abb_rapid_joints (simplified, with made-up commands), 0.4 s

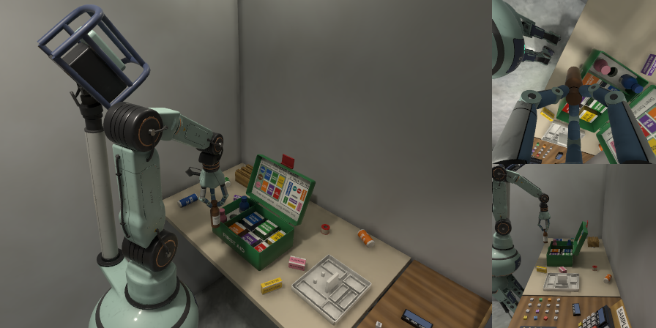R joints -20 -11 130 -3 53 21, 274 97 229, 0 0 -100, 100 0 0, 19, tips 0 -17 146, 15 9 146, -16 9 146. Torso joints 277. Base. Camera -263 -696 962, 57 64 -51, 75 -67 -1
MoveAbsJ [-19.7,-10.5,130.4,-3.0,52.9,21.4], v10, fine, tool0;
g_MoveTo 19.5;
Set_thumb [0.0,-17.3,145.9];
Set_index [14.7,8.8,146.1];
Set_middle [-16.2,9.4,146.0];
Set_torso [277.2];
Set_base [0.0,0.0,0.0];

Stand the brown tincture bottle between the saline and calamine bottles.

MoveAbsJ [-20.6,1.4,111.1,-3.2,60.8,22.0], v300, fine, tool0;
g_MoveTo 4.6;
Set_thumb [0.0,-5.4,139.9];
Set_index [-0.4,-0.7,137.0];
Set_middle [-0.8,0.0,137.5];
